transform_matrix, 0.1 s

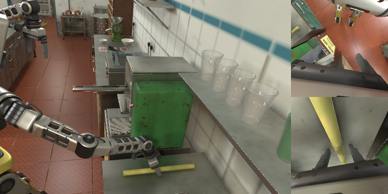R 460 -691 22, 30 -30 -91, 70 71 0, 60. L 275 -50 547, 0 0 -100, 0 100 0, 110. Camera -346 -1034 936, 76 44 -49, 54 -84 9
right matrix: -0.643 0.705 0.301 0.460 0.639 0.710 -0.297 -0.691 -0.423 0.001 -0.906 0.022; gripper: 0.060
left matrix: -1.000 -0.001 0.001 0.275 -0.001 1.000 -0.002 -0.050 -0.001 -0.002 -1.000 0.547; gripper: 0.110

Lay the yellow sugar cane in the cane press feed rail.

right matrix: -0.642 0.705 0.301 0.460 0.639 0.709 -0.298 -0.691 -0.423 0.001 -0.906 0.023
left matrix: -1.000 -0.001 0.001 0.275 -0.001 1.000 -0.001 -0.050 -0.001 -0.001 -1.000 0.547
